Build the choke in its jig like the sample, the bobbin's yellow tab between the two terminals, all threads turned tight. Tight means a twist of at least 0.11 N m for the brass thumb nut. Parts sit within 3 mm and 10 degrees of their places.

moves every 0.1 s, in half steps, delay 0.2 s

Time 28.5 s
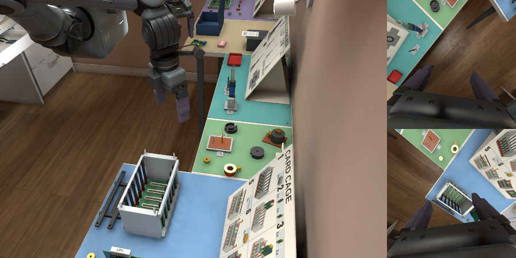C541 R482625417504600499560497420094e405540409 L481627529500600495406498466094e491542605

hold
B500497500
B500488500
B500476500
B500465500
B500455500
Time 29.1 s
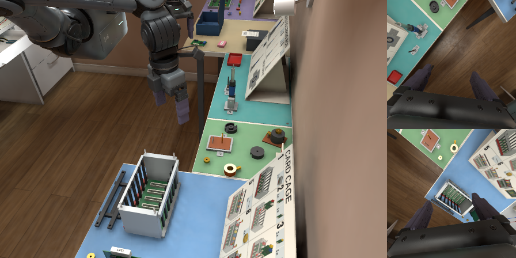C541 R481625414504600500560497420094e405540407 L480627526500600495406498466094e491542603

B500447500
B500441500
B500437500
B500436500
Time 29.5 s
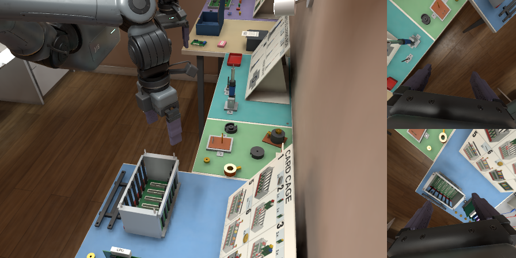C541 R476625393504600499560497420094e401540389 L476627505500600495406498466094e487542585

B500437499
B500440499
B500445500
B500452500
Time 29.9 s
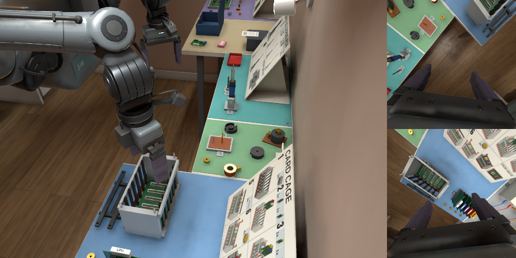C541 R470625365504600499560497420094e395540361 L470627477500600495406498466094e481542557

B500461500
B500472500
B500483500
hold
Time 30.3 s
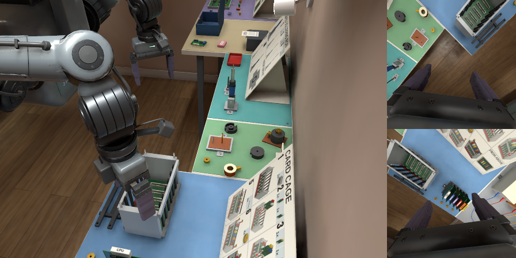C541 R466624345504600499560497420094e390540340 L465627457500600495406498466094e476542536

hold
L502502504 B500500500
L514512508496492498500
L528526511492484496500
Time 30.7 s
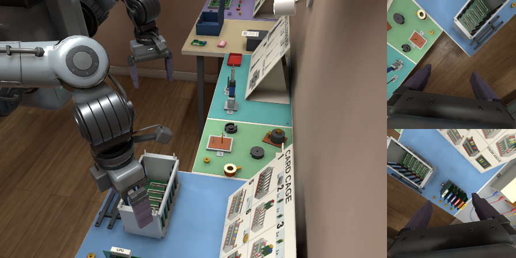C541 R465625343504600500560497420094e389540336 L465627455500600495406498466094e475542532

L544538523488476494500
L557548529486472492500
L561552531484468490500
L561554531484468488500
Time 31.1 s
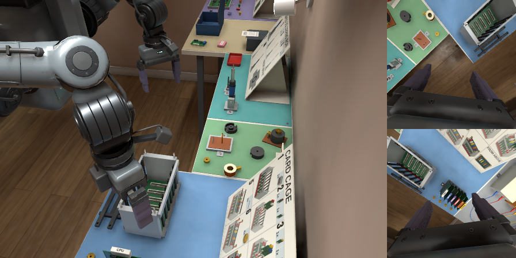C541 R465625343504600499560497420094e389540336 L471632458503599490410499456094e478547537

L561554531486468488500
L561552531488468486500
L561552531488468486500e503536536
L561552531488468486500
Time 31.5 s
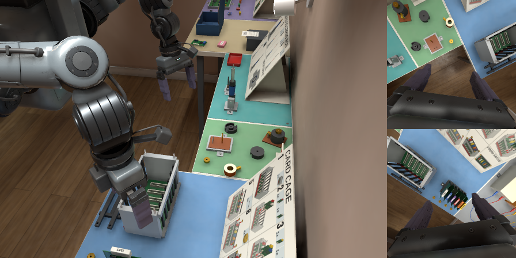C541 R465625343504600499560497420094e389540336 L486645465517597480426499433094e480558549

L561552531490468484500
L561552531490468484500
L561552531490468482500
L561550531492468482500
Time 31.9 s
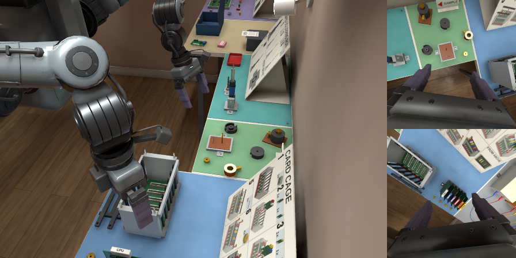C541 R465625343504600499560497420094e389540336 L499657472532592478444499417094e481567556

L555546529494472484500
L547538525496476486500
L532528517498482490500e506516496
L520518510498490494500e504508494
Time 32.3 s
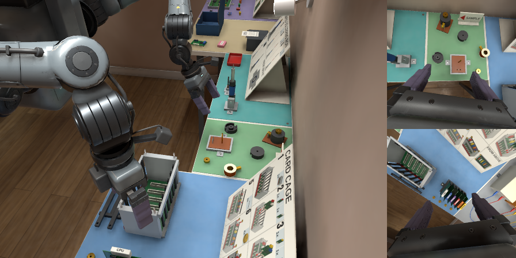C541 R465625343504600499560497420094e389540336 L512668479548586482464500407094e483576559

L510510504498496496500
L502504502500498498500
hold
hold
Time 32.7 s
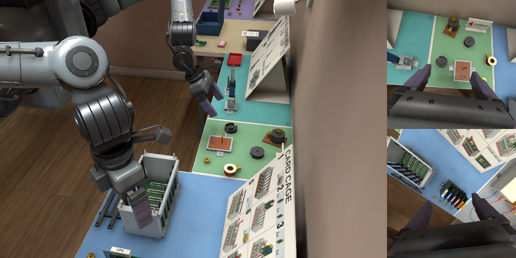C541 R465625343504600499560497420094e389540336 L516671481552584484471500404094e483579559

hold
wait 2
L510518504498494496478
L522540510498486492500
L534562513498478488500
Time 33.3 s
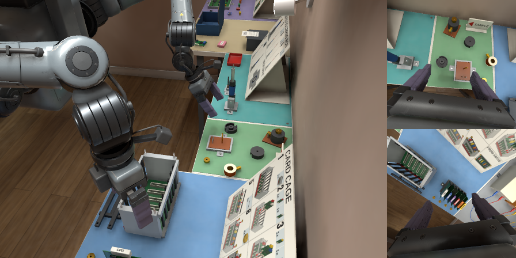C541 R465625343504600499560497420094e389540336 L516672481553583484471500404094e484579558

L540574515498474486500
L538574517498474486500e519552466
L534562515500478486500e515544464
L524544512500484490500e509534474
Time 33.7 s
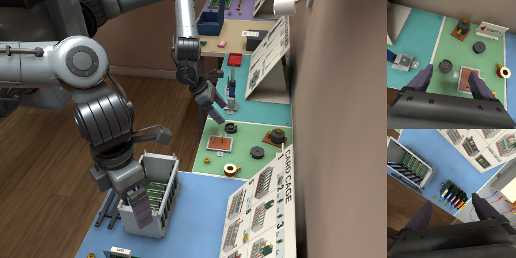C541 R465625343504600499560497420094e389540336 L522682483560580490484500401086e487588553

L514528508500490494500e506522484
L508512504500496496500e504510494
L502504500e502502498
hold
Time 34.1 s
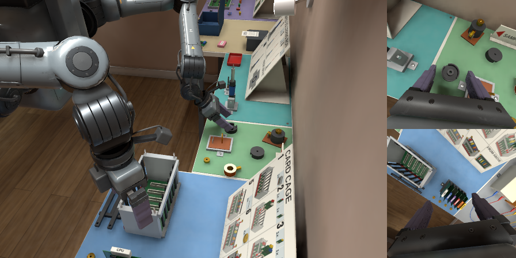C541 R465625343504600499560497420094e389540336 L528695487567574500499501400072e489596548

hold
hold
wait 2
L510514500
L518526500e500520504
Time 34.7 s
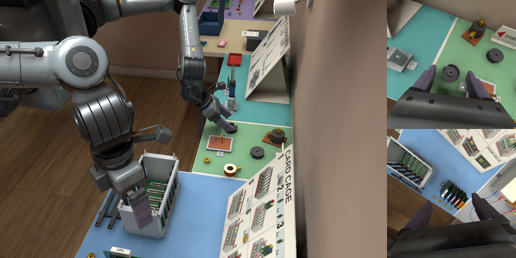C541 R465625343504600499560497420094e389540336 L529695487568573500500500400072e489596547

L514526500e498526510
L510518502e494522508
L506510502
hold
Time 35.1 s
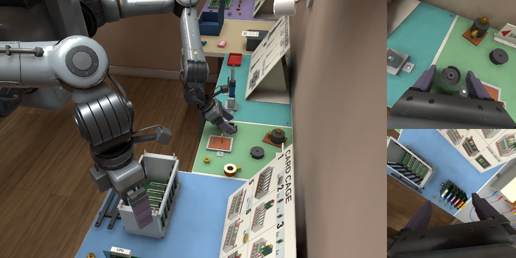C541 R465624343504600499560497420094e389540336 L531699486568574500500501400072e489599548

L500500500
L500500500500500500473
hold
hold
hold
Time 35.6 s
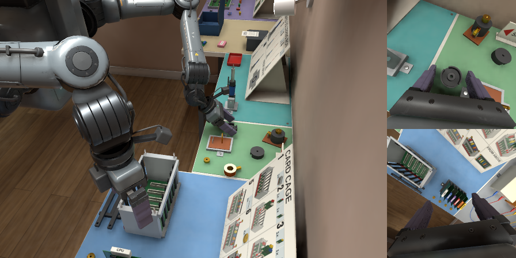C541 R465625343504600499560497420094e389540336 L532701487568573500500501400072e489601548

hold
hold
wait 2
L500480498500508500500
L500462496500516500500
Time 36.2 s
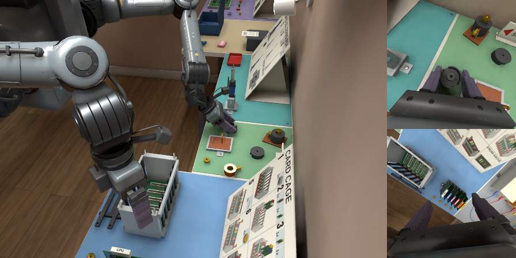C541 R465625343504600499560497420094e389540336 L532701487568573500500500400049e489601548

L498452492500524500500e483468544
L492452482500532500500e477478556
L487458472498534500500e475488553
L485466466500534500500e479498540
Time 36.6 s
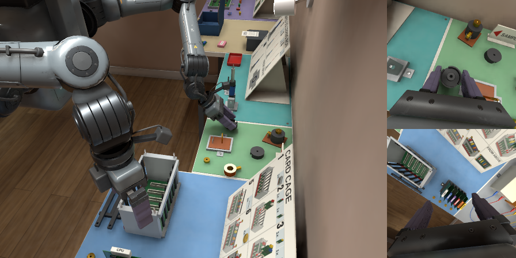C541 R465624343504600499560497420094e389540336 L532694486567573493488501401049e487596554

L483472462500536500500
L481480460498536500500
L481484460498536500500
L479486458500536500500
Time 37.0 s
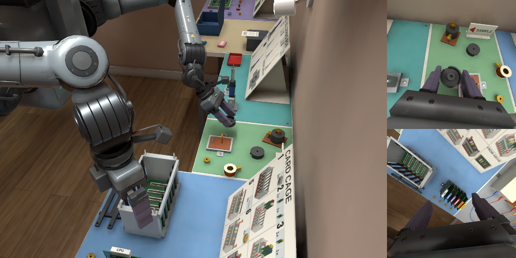C541 R465624343504600499560497420094e389540335 L528686479563574475463501407049e483594563

L479488458500534500500e498498504
L481490460500534500500e494510508
L483492466500530500500e496510506
L487496474500524500500
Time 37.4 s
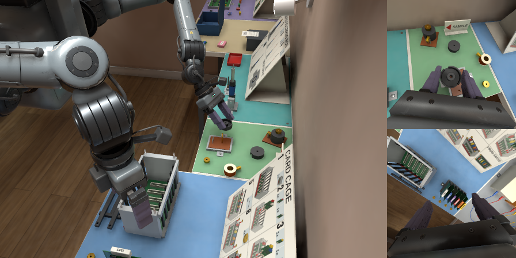C541 R465625343504600499560497420094e389540336 L524683469554573459439500421049e481592565

L492506482500518500500
L496512492500512500500
L498510498500506500500
hold
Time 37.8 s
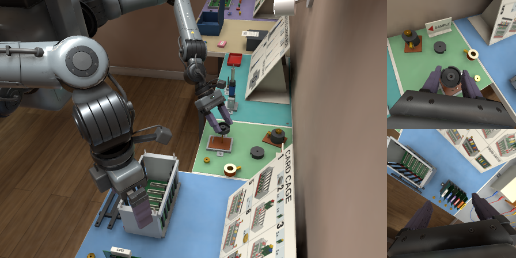C541 R465625343504600499560497420094e389540336 L521682464546574450426501433049e481594565

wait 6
L500502500
L500506500
L500510500
L500510500
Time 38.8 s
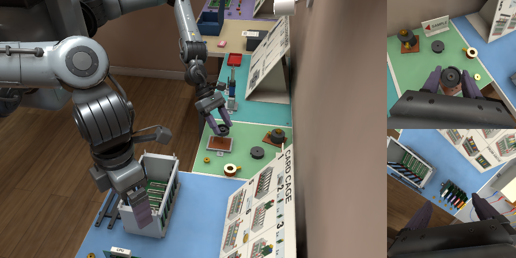C541 R465625343504600499560497420094e389540336 L521684463544573448423501436049e481595565

L500510500
L500512500
L500512500
L500510500
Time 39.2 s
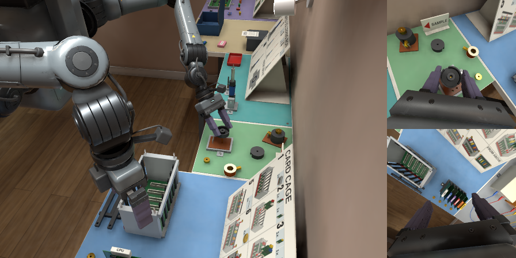C541 R465625343504600499560497420094e389540336 L521686463544574448423501436049e482596565

L502510500
L500510500
L500510500
L500510500
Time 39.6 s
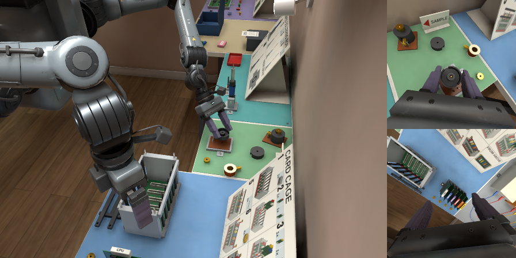C541 R465625343504600499560497420094e389540336 L521689463544574448423501436049e482597564

L500510500
L500512500
L500512500
L500510500
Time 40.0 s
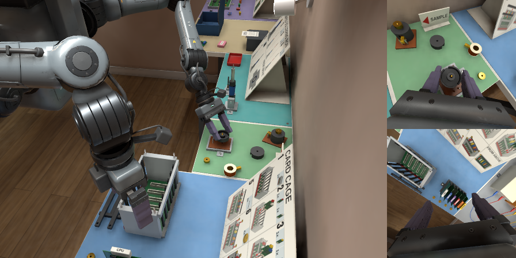C541 R465625343504600499560497420094e389540336 L521691463544574448423500436049e482599564

L500510500
L500510500
L500510500
L500510502
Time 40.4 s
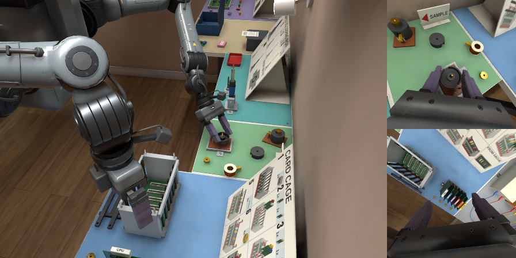C541 R465625343504600499560497420094e389540336 L521694463544573448423501436049e482600563

L500512502
L500512500
L500510500
L500508500
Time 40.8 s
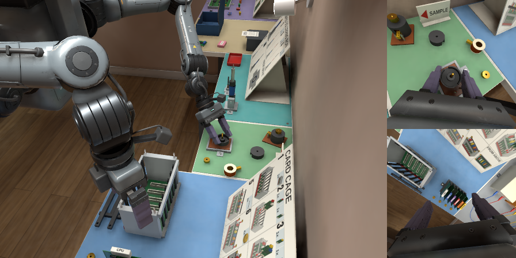C541 R465625343504600499560497420094e389540336 L521696463544574448423501436049e482602563

hold
hold
L500500500
hold
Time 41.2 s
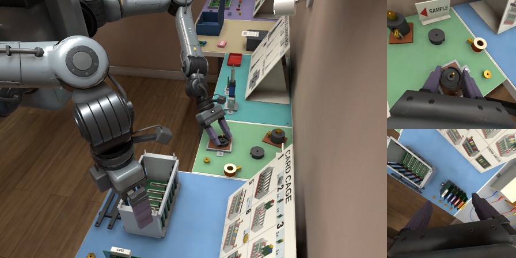C541 R465625343504600499560497420094e389540336 L521698463544573448423500436049e482603562

hold
hold
L500500500500500500510
hold
L500502500
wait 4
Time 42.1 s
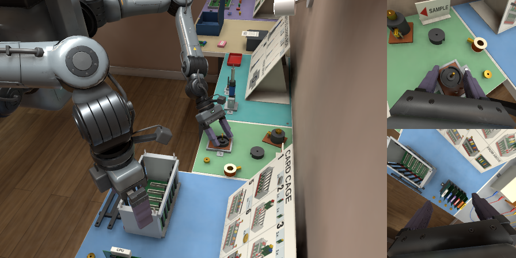C541 R465625343504600499560497420094e389540336 L521698463544573448423500436059e482603562

hold
L498484500500508500500
L498466498500518500500
L502462492500526500500
L502466484500530500500
L502474476500532500500
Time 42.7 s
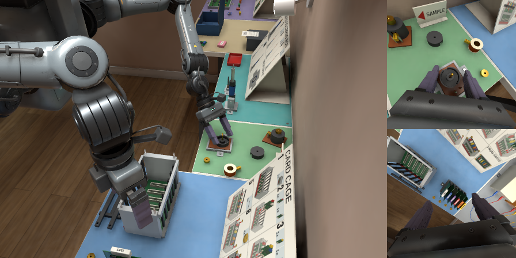C541 R465625343504600499560497420094e389540336 L521696463542573446421500439059e482601564

L503484470498534500506
L505494466498534500500
L503498464500534500500
L503500462500534500500
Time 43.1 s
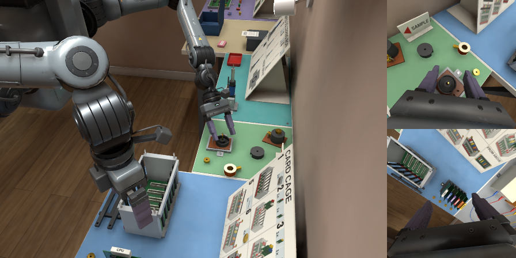C541 R465625343504600499560497420094e389540336 L521689458526573437407500462059e483597562

L505504462498534500500e521492452
L503508462498534500500e523496446
L503510460500534500500e521506444
L505510460500534500500e521510440
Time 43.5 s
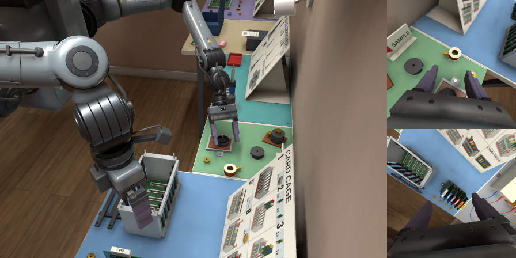C541 R465625343504600499560497420094e389541336 L522689450509573432401500488065e487596553

L505512460500534502500
L505510460500534500500
L503510462498532500500
L503508466498528500500
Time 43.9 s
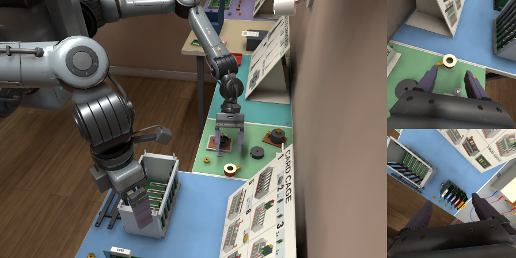C541 R465625343504600499560497420094e389541336 L523691441490572432401500514065e491597540

L501508472500524500500
L502504480500518500500
L502502488500510500500
L502502496500504500500
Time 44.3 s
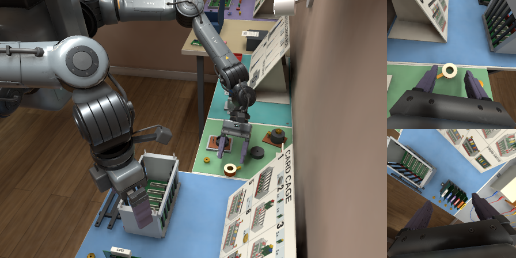C541 R465625343504600499560497420094e389541336 L524693433475572435407500536065e493600526

L500502498
hold
hold
hold
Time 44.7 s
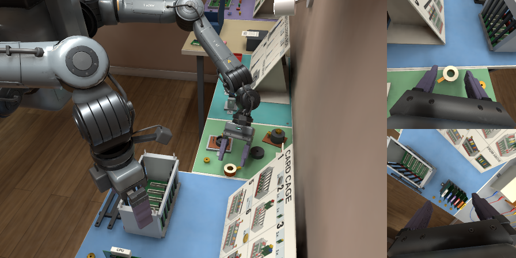C541 R465625343504600499560497420094e389541336 L524694432472572436409500541065e493600522

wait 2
L498512494
L496522488
L494522486
L496516490
hold
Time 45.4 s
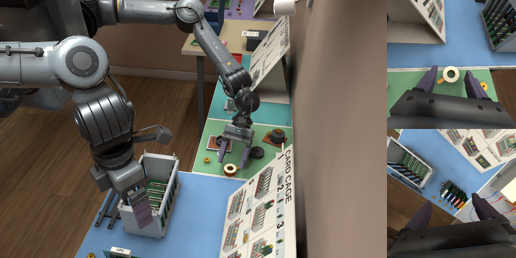C541 R465625343504600499560497420094e389541336 L524696430472572436409500540065e493602521

hold
L500500500500500500473
hold
hold
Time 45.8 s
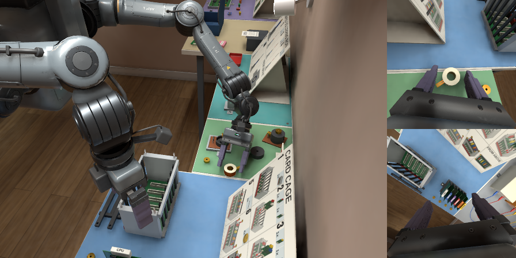C541 R465625343504600499560497420094e389541336 L523698429472572436409500541065e493604519

hold
hold
hold
hold
hold
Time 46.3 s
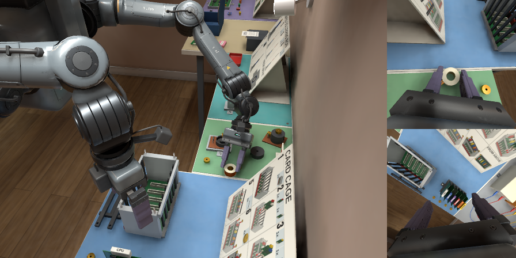C541 R465625343504600499560497420094e389541336 L523698429472572436409500541041e493604519

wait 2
L500490500500492500500
L500478500500482500500
L502470502500474500500
L502464504500468500500
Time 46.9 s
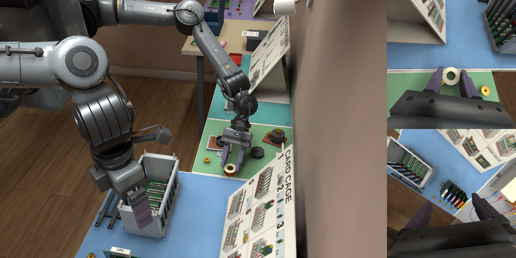C541 R465625343504600499560497420094e389541336 L523697429474572435407500536040e493603521

L502466508500464500500
L500474512500462500500
L500478514500464500500
L500480516500464500500
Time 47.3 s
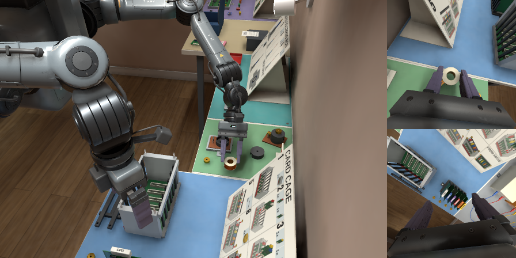C541 R465625343504600499560497420094e389541336 L523691430489572431401500516040e493599532

L500484518500464500500
L498488520500464500500
L500486520500464500500
L500488520500464500500e493496526
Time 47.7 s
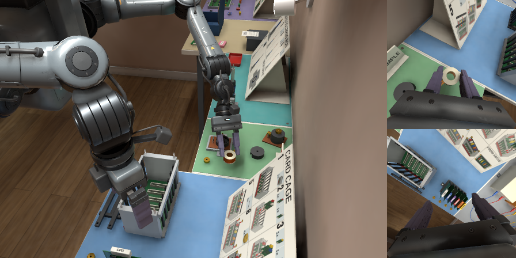C541 R465625343504600499560497420094e389541336 L523686434511572432401500484040e491598542

L500488522498464500500e494492518
L498490522500464500500e496494516
L498492524500464500500
L500490522500464500500
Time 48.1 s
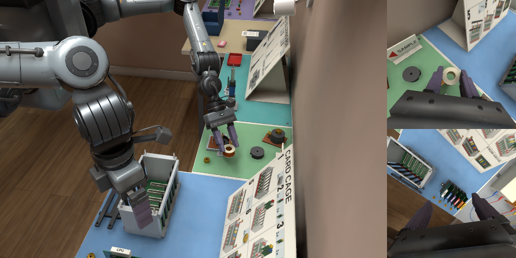C541 R465625343504600499560497420094e389540336 L523684439530572437410500457040e489597547

L500492522500464500500
L500492522500464500500
L498492524500464500500
L498492524500464500500
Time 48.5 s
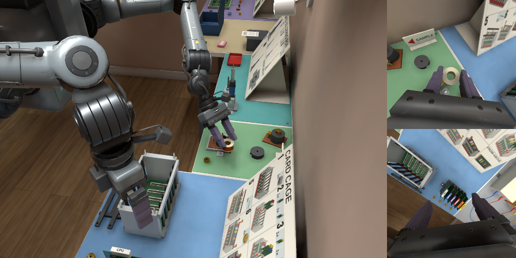C541 R465624343504600499560497420094e389541336 L523682444544572446423500436040e489597550

L498494524500464500500
L498494524500464500500
L499496526502462500500
L498496524502462500500
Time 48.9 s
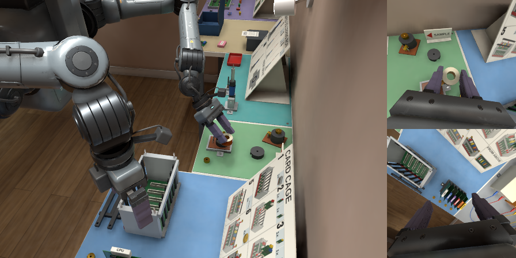C541 R465625343504600499560497420094e389541336 L523680450559572462446500416040e489598547

L500496522500464500500
L498496524500464500500
L498498524502462500500e511504434
L498500522502462500500e508484420
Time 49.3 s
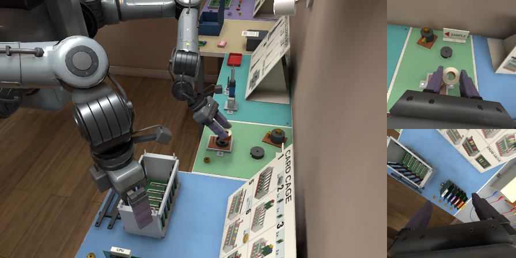C541 R465625343504600499560497420094e389541336 L523679455567572480472500404040e491600540

L498500520500462500500e508462416
L498504522500462500500e504438406
L500504524502462500500e496430402
L500504522502462500500e488440408
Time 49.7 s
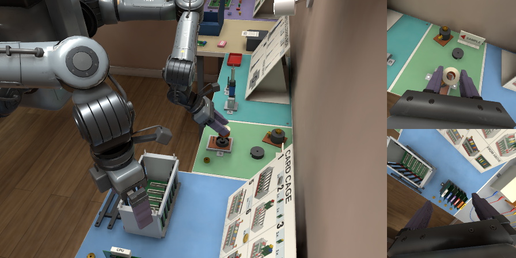C541 R465625343504600499560497420094e389540336 L522679459570572497496499400040e493597525

L498508520500462502500e484456420
L498512518500462500500e483472428
L498518514502462500500e481488428
L498526510502464500500e479496430
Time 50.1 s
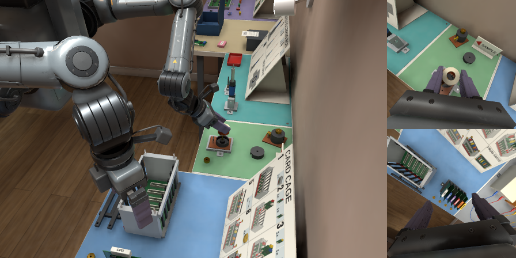C541 R465625343504600499560497420094e389540336 L522681464567572519528500404040e491585506

L498530506500468500500e479506436
L498530502500472500500e481510448
L498524500500480500500e487514466
L500514500500488500500e492510478
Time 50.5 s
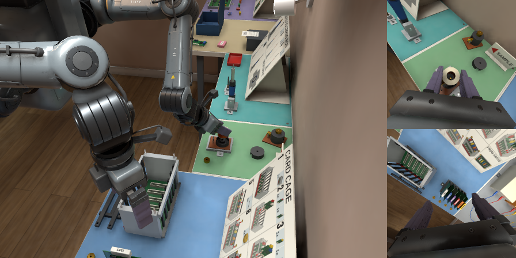C541 R465625343504600499560497420094e389540336 L522687466560571536552500414040e487583491

L500508502500494502500e496504490
L500502500
L500498500500500500500
L500498500
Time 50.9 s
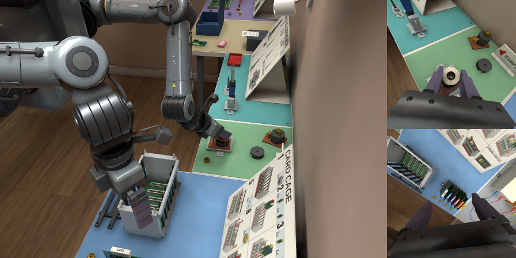C541 R465625343504600499560497420094e389540336 L522690466556572541559500419040e485586485

hold
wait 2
L500500498
L498502498
L498504498
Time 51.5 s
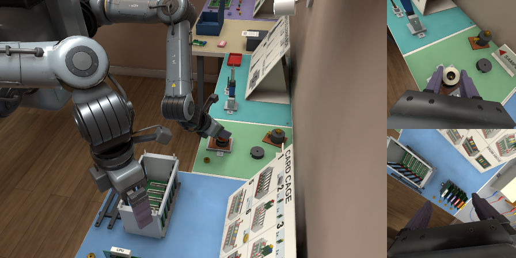C541 R465625343504600499560497420094e389540336 L522689466556572541559500419040e485586485

L498506498
L500508500
L500510500
L500510500
